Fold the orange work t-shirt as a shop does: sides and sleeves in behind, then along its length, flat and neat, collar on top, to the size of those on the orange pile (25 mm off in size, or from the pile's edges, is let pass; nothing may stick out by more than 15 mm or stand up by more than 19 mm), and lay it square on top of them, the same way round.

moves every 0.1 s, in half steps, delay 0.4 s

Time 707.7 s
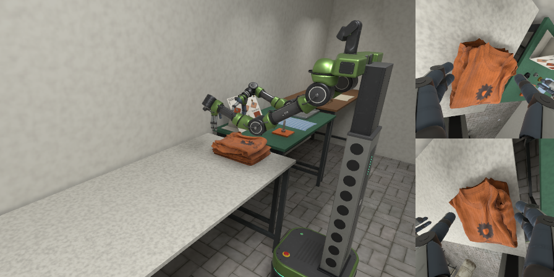C521 R554657786471592473572539557109t500437645i512562647m488562647e647630754 L516657734517592535532461586110t500564645i512437647m488437647e573633655

R509506492503498497500 L511504496496504502500t500504500i500497500
R509506492503496497500t500495500i500505500m500504500 L510506495t500505500i500496500m500496500
R508506494t500497500i500503500 L510506495497504500500i500497500
R507502495
L505500497
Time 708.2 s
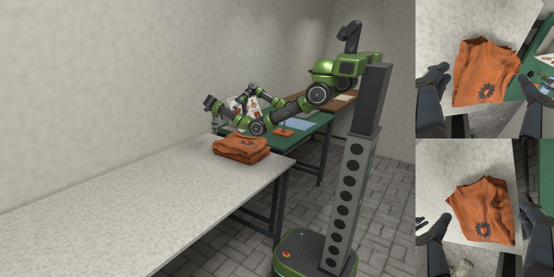C521 R555659784474593474572537559123t500429645i512569647m488570647e647631753 L518659733517593533534463587123t500570645i512430646m488430647e574634655

hold
hold
hold
L520504496496502502500t500497501i500502501m500502501
L538510493492504506500t500491503i500507502m500506502
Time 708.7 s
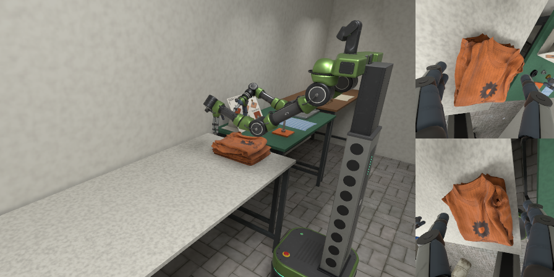C521 R556660783476594475571535561126t500425645i512574646m488574647e647631752 L519660732518594531536465586126t500575645i512426646m488426647e575635655

L552514489491508508500t500496501i500503501m500502501
L554514489489508509500t500488504i500510503m500509503
L553516490489508506500t500501498i500501499m500500499
L550520491489508506500t500500498i500501499m500501499
L548520491489508506500i500499498m500499498
L546522490489508506500t500498499i500502499m500501499
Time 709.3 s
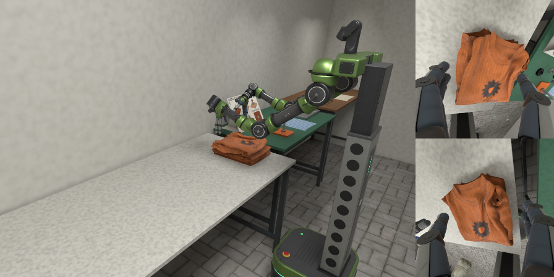C521 R556660783476594474572535561126t500425645i512574646m488574647e647631752 L525662731515595526540470587122t500569647i512430648m488430648e578638655

L545522491489508506500t500496499i500503499m500502499
L543524490488508508500t500496500i500504500m500503500
L542522491488510508500t500496500i500504500m500504500
L538524490489508506500t500495500i500505500m500504500
L533524492492508506500t500496500m500504500
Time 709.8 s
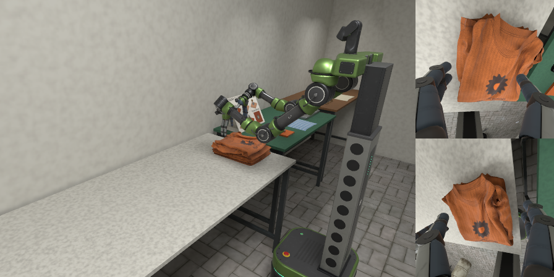C521 R556660783476594474572535561126t500425645i512574646m488574647e647631752 L536667729511598517546480586114t500565646i512435647m488433647e586645654

L533528492492506506500t500496500i500504500m500504500
L531528492492506506500i500503500m500504500
L531528492493506505500t500496500i500505500
L531530492493506505500m500504500
L528530492493506505500t500496500i500504500m500504500
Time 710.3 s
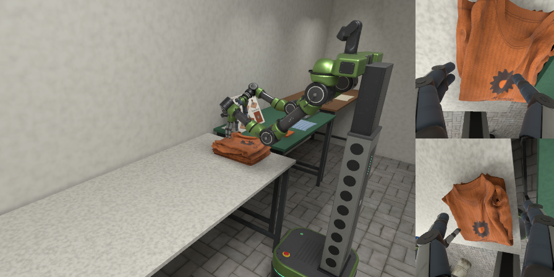C521 R557660783476594474572535561126t500425645i512574646m488574647e647631752 L543672728507599510552488585103t500560646i512441647m488439647e591648654

L526534491493506505500t500497500i500503500
L525534493493506505500t500496500i500504500m500504500
L522536493495504506500m500504500
L519534493495504506500m500504500
L514524496t500497500i500502500m500501500
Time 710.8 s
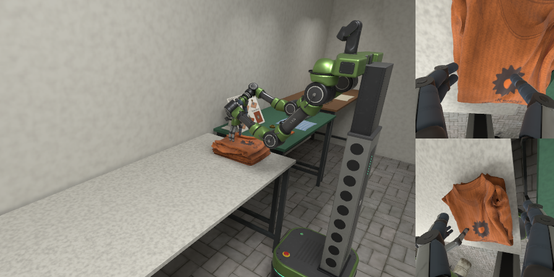C521 R557660783476594474572535561126t500425645i512574646m488574647e647631752 L549678726504600504556494583092t500555646i512446647m488444647e596652653

L508510497497502503500t500491500i500507500m500505500
L504502498t500498500i500502500m500501500
Lt500502500i500499500m500501500
hold
Lt500503500
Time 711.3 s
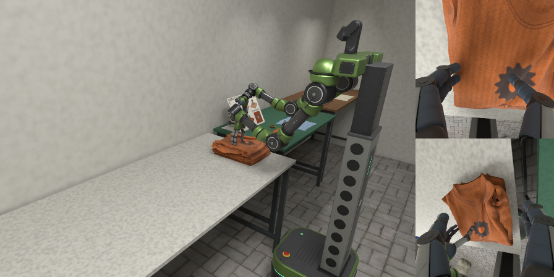C521 R557660783476594474571535561126t500425645i512574646m488574647e647631752 L552685725500600500558500581084t500550646i512450647m488448647e601655652

L501500498
L501504498i500499500
L501508498
L501510498
L501510498
L501510498
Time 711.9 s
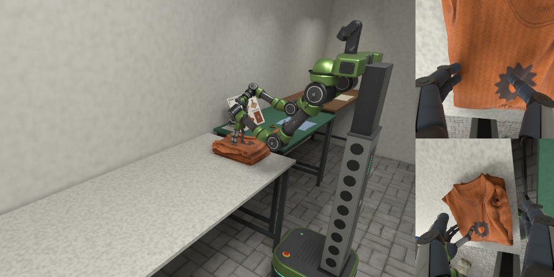C521 R557660783476594474571535561126t500425645i512574646m488574647e647631752 L553685725500600500559500581083t500551646i512451647m488450647e601655652

L501512498
L501512498
L501510498
L501510498
L501510498
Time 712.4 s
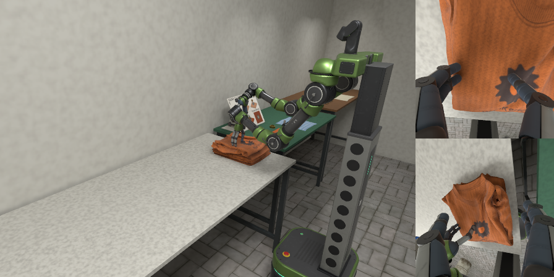C521 R557660783476594474572535561126t500425645i512574646m488574647e647631752 L553688725500600500559500581084t500551646i512450647m488450647e601655651

L501510498
L501510498
L501510498
L503510497
L503510497
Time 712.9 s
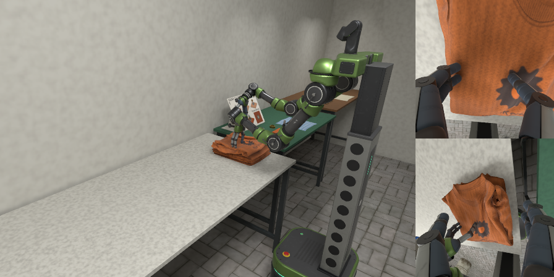C521 R557660783476594474572535561126t500425645i512574646m488574647e647631752 L553690725500600500559500581084t500551646i512450647m488450647e602655651

L500510497
L500512497
L501512498
L501512498
L501510498
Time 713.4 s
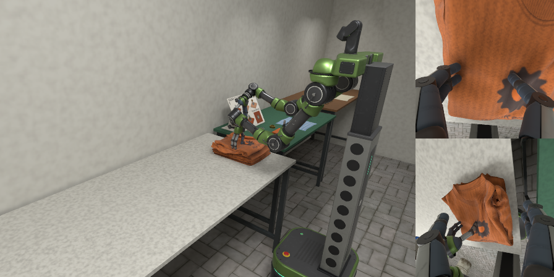C521 R557660783476594474572535561126t500425645i512574646m488574647e647631752 L553693725500600500559500581084t500551646i512450647m488450647e602656651

L501512498
L503514497
L501498498
hold
hold
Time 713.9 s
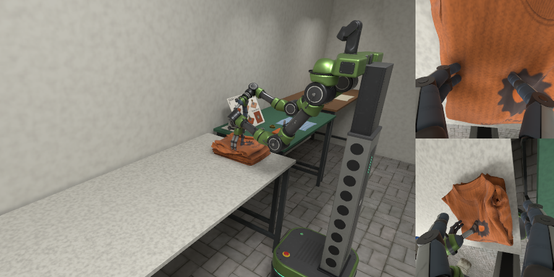C521 R557660783476594474571535561126t500425645i512574646m488574647e647631752 L552695725499600500559500581084t500551646i512450647m488450647e602656650

hold
hold
Lm500500499
Lt500501499
L501496496t500501500
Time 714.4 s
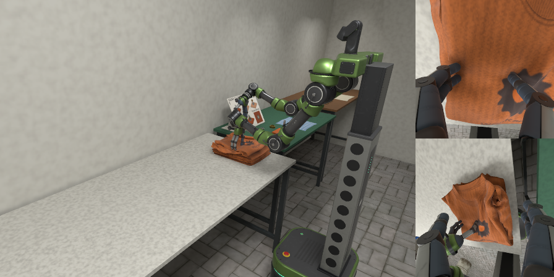C521 R557660783476594474572535561126t500425645i512574646m488574647e647631752 L552695725499600500559501581084t500551646i512450646m488450647e602656651

L501488496t500502500i500499500m500499500
L500480497i500498500
L500474497t500502500m500498501
L498470499t500501500
L498470499i500499500
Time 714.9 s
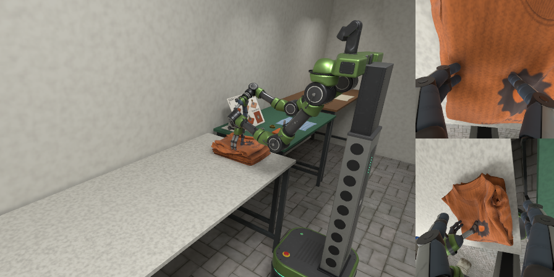C521 R557660783476594474572535561126t500425645i512574646m488574647e647631752 L552694725500600500559500581085t500552645i512450646m488450646e602656650

L497468497
L497468497t500501500i500499500m500499500
L495466496
L495468496501500498500t500502500i500497500m500498500
L493466496504498495500t500502500m500498500
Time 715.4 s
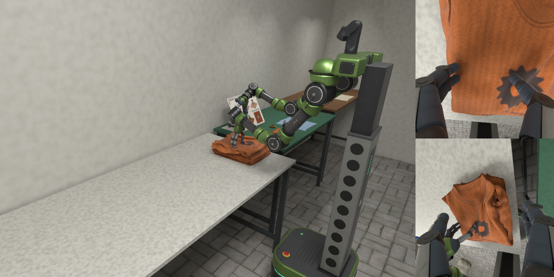C521 R557660783476594474571535561126t500425645i512574646m488574647e647631752 L552689725500600500559500581088t500553645i512448647m488448647e601655651

L489464498508496494500t500502500m500498500
L483462498509492492500t500503500i500497500m500496500
L477460499511492491500m500497500
L470460501511490491500t500504500i500495500m500496500
L465460501513490491500i500497500
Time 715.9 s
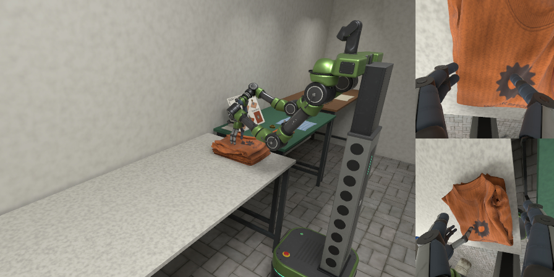C521 R557660783476594474571535561126t500425645i512574646m488574647e647631752 L551683724501600501558498581092t500555645i512446647m488446647e600654652

L459458502513490491500t500505500i500495500m500495500
L456456505513490491500t500503500i500497500m500497500
L452454503511490491500t500505500i500495500m500495500
L451452505511490491500i500497500
L463464503508494494500
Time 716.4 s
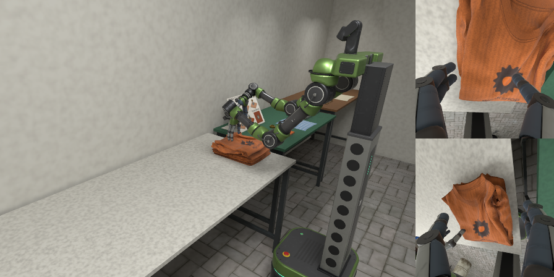C521 R557660783476594474572535561126t500425645i512574646m488574647e647631752 L545674725507599510552488584101t500560646i512441647m488441647e594651652

hold
hold
hold
L501498498
R501492498e497488503 L501492498e497492500
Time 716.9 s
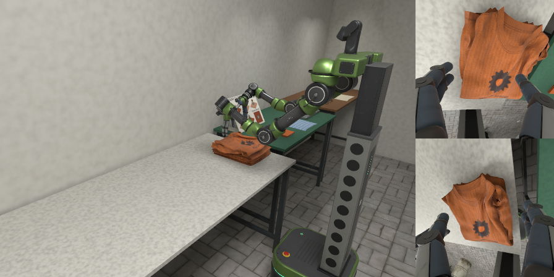C521 R556660783476594474572535561126t500425645i512574646m488574647e647631752 L536666726513598518546478586112t500565645i512436647m488436647e586646653

R501480498e497476503 L501480498e497478500
R501462498e497458503 L501462498e497462500
R503446497e497446503 L503446497e496448502
R504434498e496440505 L503434497e495442503
R504436498e496440505 L503436497e496442502
R501440498e496440505 L501440498e496442502
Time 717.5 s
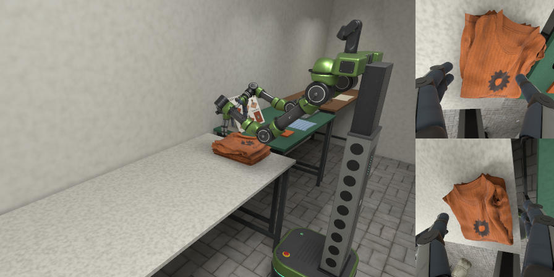C521 R556658783476594474572535561126t500425645i512574646m488574647e647630752 L535664726513598518546478586112t500566645i512436647m488436647e586644653

R501446498e496442502 L503446500e497444503
R501446498e496442502 L503446500e497444503
R503446497e497442503 L503448500e499446502
R503446497e497442503 L501448498e497444500
R503448497e497442503 L501448498e497444500
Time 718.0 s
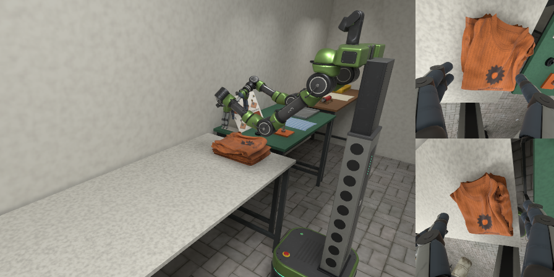C521 R557646783476594475571535561126t500425645i512574646m488574647e647620753 L535651726513598518546478586112t500566645i512436647m488436647e585634653

R503456497e499444502 L501456498e500446500
R501472498e499456502 L501470498e500460500
hold
hold
hold
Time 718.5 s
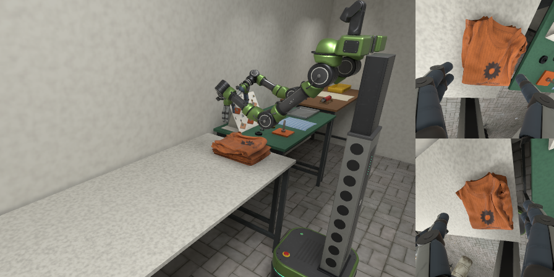C521 R557635783476594474571535561126t500425645i512574646m488574647e647609752 L535640726513598518546478586112t500566645i512436647m488436647e585623653

hold
hold
R505498497502500501500t500501500i500499500m500499500 L503498497502498501500t500501500i500498500m500499500
R511514496508506507500t500506500i500494500m500495500 L492510493508492507500t500502500i500497500m500497500
R515532497514512512500 L481524491514486515500t500501500i500499500m500499500
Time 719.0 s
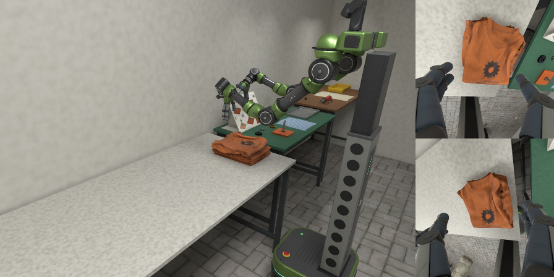C521 R556633783476594474572535561126t500425645i512574646m488574647e647604752 L535638726513598518546478586112t500566645i512436647m488436647e586618653

R521546497517518517500t500505500i500495500m500496500 L472534492518480519500
R522550496518520519500t500505500i500495500m500496500 L470538492520478523500t500498500i500502500m500502500
R524554497520520520500t500504501i500497501m500498501 L468540491520476523500t500495502i500503501m500503501
R524554497523520520500t500513503i500491502m500491502 L467540490522476524500t500498500i500502500m500502500
R522552496523520520500t500502500i500499500m500499500 L469538489522476524500t500494501i500504501m500504501
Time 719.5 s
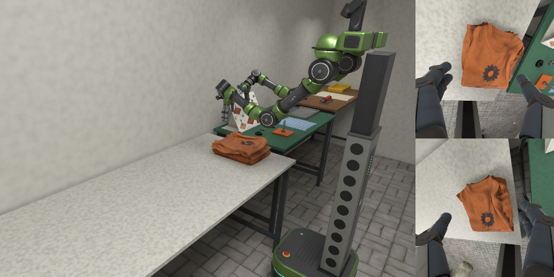C521 R558636783471594480572535559121t500430645i512568647m488569647e650608750 L533641726507597523543476587116t500567645i512434647m488434647e587620651

R521550497523520520500t500509501i500493501m500493501 L472538489522476524500t500499499i500501499m500501499
R520544496521520521500t500497498i500501498m500501498 L477534490522474524500t500496500i500503500m500503500
R521540497523520522500t500502500i500499500m500499500 L479532490520476525500t500488501i500509501m500509501
R520532496524518518500t500512501i500491501m500491501 L485524490517480526500t500499500i500501500m500501500
R518524497525512514500t500500499i500500499m500501500 L489520488515486526500t500495500i500505500m500505500
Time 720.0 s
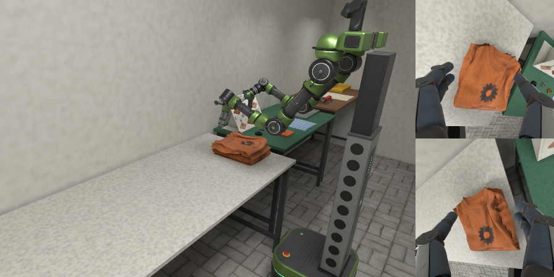C521 R562648783455589501576537553105t500440647i512561648m488562648e664626737 L525650725484591538531468589106t500561646i512438647m488438647e597630642

R514518499526498507500t500503500i500496500m500497500 L494516489505500525500t500506499i500497499m500497499
R513514500528484498500t500493498i500503498m500502498 L495514490492516525500t500504499i500498499m500498499
R511512502529474491500i500502499 L497512492483526525500
R511512502529470488500m500501499 L497510492479530524500i500499500m500500499
R511510502530468486500t500499500i500501500 L498508490478530526500
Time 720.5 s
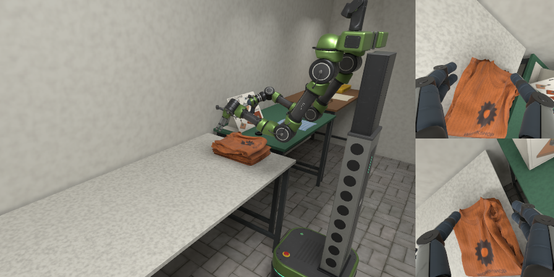C521 R565655784447582520577538551095t500445647i512557647m488558648e674633728 L521655723465582545525462589095t500556646i512444647m488443648e606635636

R511508499530468486500i500499500m500499500 L498506490478530526500i500501500
R511506499530468486500t500501500i500499500 L501506490478532526500t500495501i500504501m500503501
R511506499530468486500 L501506490476532524500t500498500i500502500m500501500
R510506501530468486500t500501500m500499500 L501506490476532524500t500496500i500502500m500504500
R509506502532468485500t500501500i500499500 L501506493476532524500t500500499i500500499m500501500
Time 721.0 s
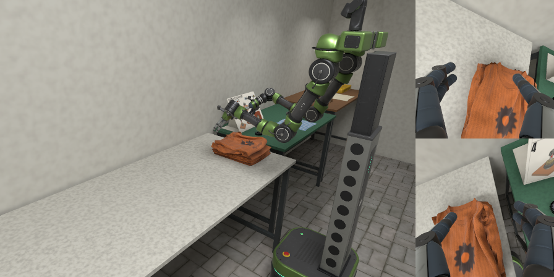C521 R567658784447580528566518573101t500440645i512559646m488559647e674634728 L519658721457580542549482585102t500560646i512441647m488442646e606635636

R509506502532468485500m500499500 L501506493478532526500m500499500
R510504501532468485500i500499500 L502504491478532526500t500501500i500500499m500499500
R510504501530468486500t500505501i500496501m500496501 L502504491478532526500
R510504501532468485500t500501500i500499500m500499500 L504504490476532524500t500499500i500501500m500501500
R509504502532466485500t500504500i500496500m500497500 L504504490475532526500
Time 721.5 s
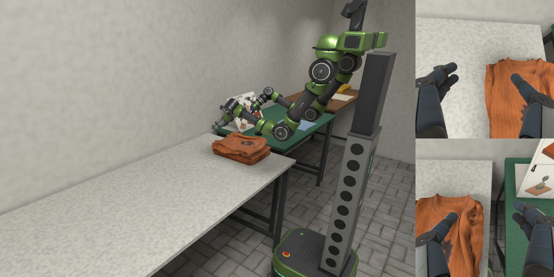C521 R569659785448579534547493588099t500442645i512558646m488558647e673633728 L519659719452579539569506572096t500557645i512444647m488444647e604634638

R509504502533466486500t500500499i500499500m500499500 L504504490475534526500i500502501
R509502502533466486500t500504500i500497500m500497500 L504504490476534527500t500499500m500501500
R510502501533468486500t500499500i500499500m500499500 L505504491478534526500
R510504501532468485500t500499500i500499500 L505504491478532526500t500499500i500501500m500501500
R508504499532468485500t500499500 L505504491476532527500i500500499
